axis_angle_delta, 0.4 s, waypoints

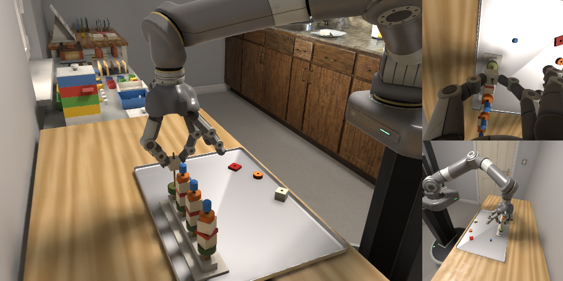R 670 25 149, 0 0 -100, -96 -26 0, 22, tips 0 -24 175, 30 109 169, 0 21 178, -30 109 169. Base. Camera 754 709 519, -22 -87 -44, -97 24 1

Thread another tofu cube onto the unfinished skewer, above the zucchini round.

position: 0.0 0.1 -4.8; rotation: -0.31 -0.94 -0.17 0.2; gripper: 2.0; thumb: 0.0 0.0 0.0; index: 0.0 0.0 0.0; ring: 0.0 -0.1 0.0
